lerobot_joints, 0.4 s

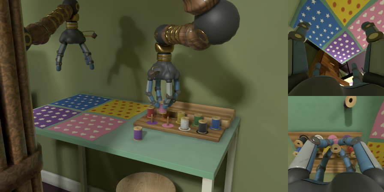R joints 54 41 -97 93 40 -88 -1, 603 -183 899, 0 0 -100, 71 70 0, 28, tips 0 -24 178, 24 -1 177, 0 24 178, -25 0 178. L joints 6 20 5 95 -2 -114 79, 662 334 1016, 0 0 -100, 0 -100 0, 195, tips 0 110 179, 110 0 179, 0 -110 179, -110 0 179. Torso joints 597. Base. Camera -404 -599 1232, 86 43 -27, 45 -89 0
{"right_j1.pos": 53.8, "right_j2.pos": 40.7, "right_j3.pos": -97.2, "right_j4.pos": 93.2, "right_j5.pos": 40.4, "right_j6.pos": -87.5, "right_j7.pos": -0.9, "right_grip.pos": 14, "right_thumb_x.pos": 0.0, "right_thumb_y.pos": -24.2, "right_thumb_z.pos": 177.6, "right_index_x.pos": 23.6, "right_index_y.pos": -0.5, "right_index_z.pos": 177.4, "right_middle_x.pos": -0.3, "right_middle_y.pos": 23.6, "right_middle_z.pos": 177.7, "right_ring_x.pos": -24.8, "right_ring_y.pos": -0.4, "right_ring_z.pos": 177.6, "left_j1.pos": 5.6, "left_j2.pos": 20.0, "left_j3.pos": 4.7, "left_j4.pos": 94.5, "left_j5.pos": -1.8, "left_j6.pos": -114.3, "left_j7.pos": 79.3, "left_grip.pos": 100, "left_thumb_x.pos": 0.0, "left_thumb_y.pos": 109.8, "left_thumb_z.pos": 178.8, "left_index_x.pos": 109.7, "left_index_y.pos": 0.0, "left_index_z.pos": 178.9, "left_middle_x.pos": 0.0, "left_middle_y.pos": -109.8, "left_middle_z.pos": 178.8, "left_ring_x.pos": -109.8, "left_ring_y.pos": 0.0, "left_ring_z.pos": 178.8, "t1.pos": 596.9, "forward.pos": 0.0, "left.pos": 0.0, "turn_left.pos": 0.0}

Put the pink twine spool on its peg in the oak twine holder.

{"right_j1.pos": 52.8, "right_j2.pos": 41.8, "right_j3.pos": -96.4, "right_j4.pos": 89.1, "right_j5.pos": 41.6, "right_j6.pos": -85.0, "right_j7.pos": -3.7, "right_grip.pos": 7, "right_thumb_x.pos": 0.0, "right_thumb_y.pos": -14.9, "right_thumb_z.pos": 172.7, "right_index_x.pos": 9.7, "right_index_y.pos": 0.2, "right_index_z.pos": 169.9, "right_middle_x.pos": 0.5, "right_middle_y.pos": 9.5, "right_middle_z.pos": 170.6, "right_ring_x.pos": -9.7, "right_ring_y.pos": 0.2, "right_ring_z.pos": 169.9, "left_j1.pos": 5.6, "left_j2.pos": 20.0, "left_j3.pos": 4.7, "left_j4.pos": 94.6, "left_j5.pos": -1.7, "left_j6.pos": -114.3, "left_j7.pos": 79.3, "left_grip.pos": 100, "left_thumb_x.pos": 0.0, "left_thumb_y.pos": 109.8, "left_thumb_z.pos": 178.8, "left_index_x.pos": 109.7, "left_index_y.pos": 0.0, "left_index_z.pos": 178.9, "left_middle_x.pos": 0.0, "left_middle_y.pos": -109.8, "left_middle_z.pos": 178.8, "left_ring_x.pos": -109.8, "left_ring_y.pos": 0.0, "left_ring_z.pos": 178.8, "t1.pos": 597.1, "forward.pos": 0.1, "left.pos": 0.0, "turn_left.pos": 0.0}
